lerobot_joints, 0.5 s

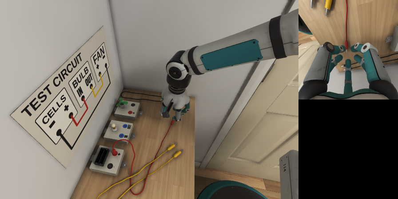R joints 8 21 105 -6 52 48, 577 -93 932, 3 -9 -100, 60 -79 9, 34, tips 0 -25 146, 23 -8 146, 15 20 146, -15 20 147, -23 -8 146. Torso joints 602. Camera 464 326 1452, 33 -61 -72, -88 -47 -1
{"j1.pos": 8.0, "j2.pos": 20.6, "j3.pos": 104.8, "j4.pos": -5.8, "j5.pos": 52.4, "j6.pos": 48.1, "grip.pos": 21, "thumb_x.pos": 0.0, "thumb_y.pos": -25.0, "thumb_z.pos": 146.4, "index_x.pos": 23.1, "index_y.pos": -7.6, "index_z.pos": 146.3, "middle_x.pos": 14.7, "middle_y.pos": 20.3, "middle_z.pos": 146.2, "ring_x.pos": -14.7, "ring_y.pos": 20.0, "ring_z.pos": 146.7, "little_x.pos": -23.5, "little_y.pos": -7.5, "little_z.pos": 146.2, "t1.pos": 601.7}

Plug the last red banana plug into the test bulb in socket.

{"j1.pos": 8.5, "j2.pos": 23.7, "j3.pos": 105.1, "j4.pos": -6.5, "j5.pos": 50.5, "j6.pos": 49.9, "grip.pos": 21, "thumb_x.pos": 0.0, "thumb_y.pos": -24.7, "thumb_z.pos": 146.4, "index_x.pos": 23.1, "index_y.pos": -7.8, "index_z.pos": 146.4, "middle_x.pos": 14.3, "middle_y.pos": 19.8, "middle_z.pos": 146.3, "ring_x.pos": -14.1, "ring_y.pos": 19.5, "ring_z.pos": 145.9, "little_x.pos": -23.2, "little_y.pos": -7.6, "little_z.pos": 146.2, "t1.pos": 601.7}
